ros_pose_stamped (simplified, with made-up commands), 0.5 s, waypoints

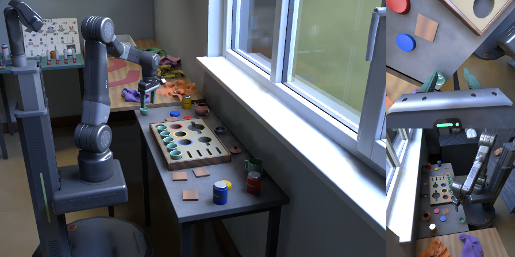R 350 308 835, -8 10 -99, -76 -65 0, 64. Base. Camera 5 -1598 1584, 26 87 -42, 96 -29 0
pose: {position: {x: 0.3505, y: 0.3083, z: 0.8346}, orientation: {x: -0.907, y: 0.417, z: 0.056, w: 0.027}}
gripper: {position: 0.0643}
base: {forward: 0.0000, left: 0.0000, turn_left: 0.000}

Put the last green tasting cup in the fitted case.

pose: {position: {x: 0.3456, y: 0.3943, z: 0.8038}, orientation: {x: -0.921, y: 0.390, z: -0.001, w: -0.003}}
base: {forward: 0.0000, left: 0.0001, turn_left: 0.000}
